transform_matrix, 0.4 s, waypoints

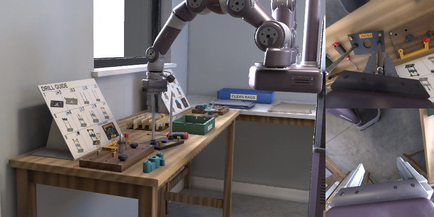R 51 -462 306, 0 0 -100, 96 -27 0, 94. L 522 113 157, 1 1 -100, 56 83 1, 22. Base. Camera -83 1644 407, 34 -93 -15, -94 -35 2
right matrix: 0.267 0.964 0.002 0.051 0.964 -0.267 0.001 -0.462 0.002 0.002 -1.000 0.306; gripper: 0.094
left matrix: -0.829 0.559 0.010 0.522 0.559 0.829 0.009 0.113 -0.003 0.013 -1.000 0.157; gripper: 0.022
base: 0.000 0.000 0.000

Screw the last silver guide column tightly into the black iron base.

right matrix: 0.267 0.964 0.003 0.051 0.964 -0.267 0.002 -0.461 0.002 0.002 -1.000 0.306
left matrix: -0.927 -0.374 0.002 0.523 -0.374 0.927 0.009 0.112 -0.005 0.008 -1.000 0.156
